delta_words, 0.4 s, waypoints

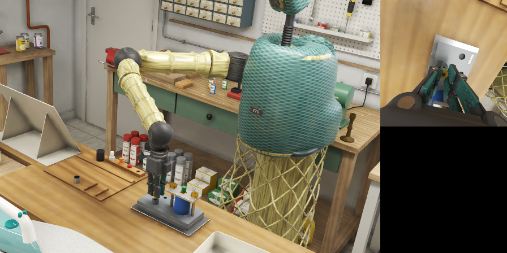R -38 945 1581, 0 100 0, 57 0 82, 14. Camera 1042, 4 39 92, 100 -9 0

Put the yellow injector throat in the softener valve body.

R down 7 near 1 close 4
